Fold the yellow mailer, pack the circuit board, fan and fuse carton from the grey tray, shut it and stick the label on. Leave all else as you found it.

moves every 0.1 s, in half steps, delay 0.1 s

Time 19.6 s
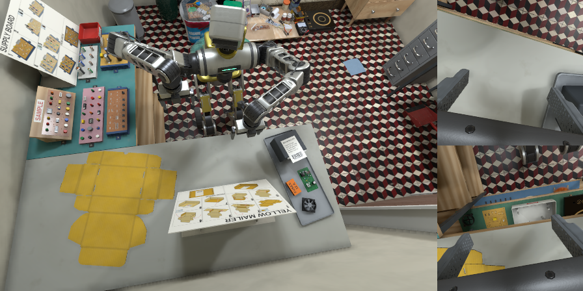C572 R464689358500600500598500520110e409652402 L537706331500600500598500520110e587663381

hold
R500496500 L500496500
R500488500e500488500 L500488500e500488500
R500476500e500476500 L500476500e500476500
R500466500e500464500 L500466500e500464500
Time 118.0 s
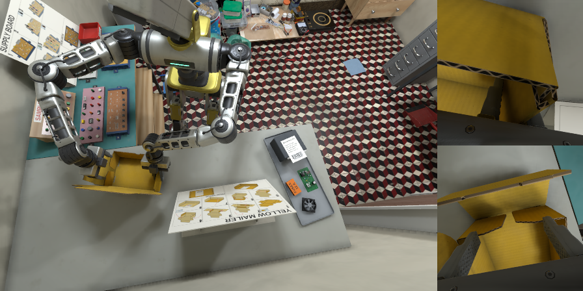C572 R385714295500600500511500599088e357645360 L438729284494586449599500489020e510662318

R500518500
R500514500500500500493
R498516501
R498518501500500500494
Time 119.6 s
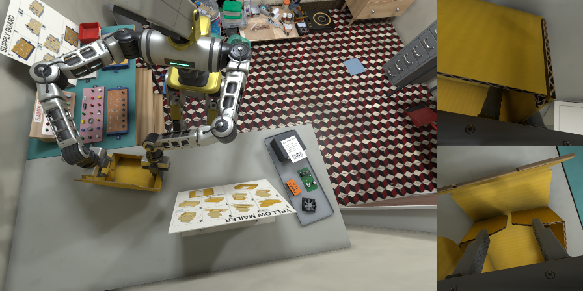C572 R385717294500600500512500599060e358647359 L438729284494586449599500489020e510662318

L503500495
L500500494497502500495
L502500493
L500500494498502501497
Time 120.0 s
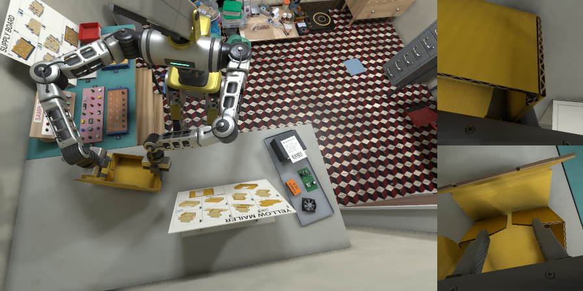C572 R385717294500600499512501599060e358647359 L439729284494585448599500489010e511662318

hold
L499500496
L499500496498500501500
L499500496498500501497
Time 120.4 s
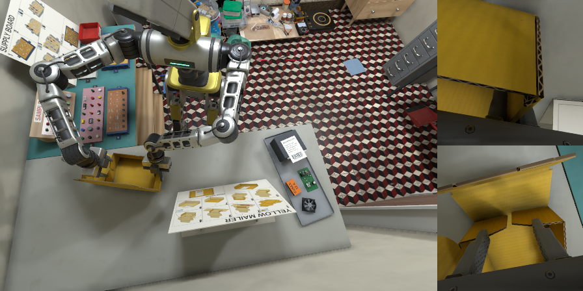C572 R385717294500600499512501599060e358647359 L439729283494585448599500488009e511662318

hold
hold
L499514496
L499526496
L500530497
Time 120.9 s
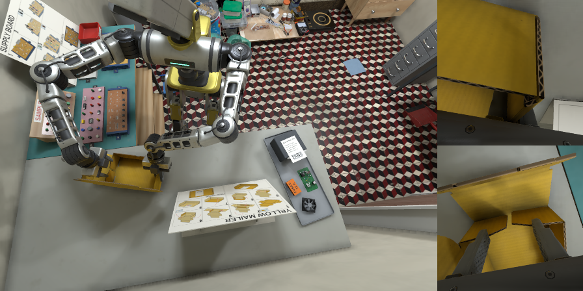C572 R385717294500600499512501599060e358647359 L439729283494585448599500488009e511662318

L500534497
L500540497
L500544497
L500548497
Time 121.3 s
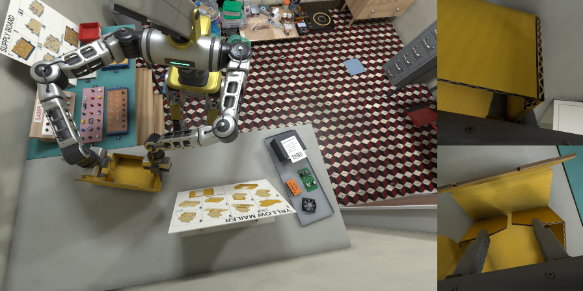C572 R385717294500600499512501599060e358647359 L439730283494584447599500488009e511663318

L500552497503500500507
hold
L499548498
hold
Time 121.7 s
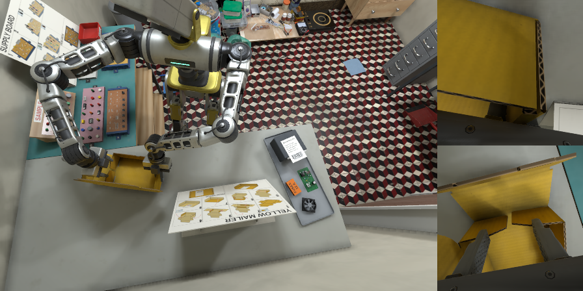C572 R385717294500600499512501599060e358647359 L439731283494585448599500488010e511664318

hold
L500516497
L500496497497500500510
L497490497
L493494498
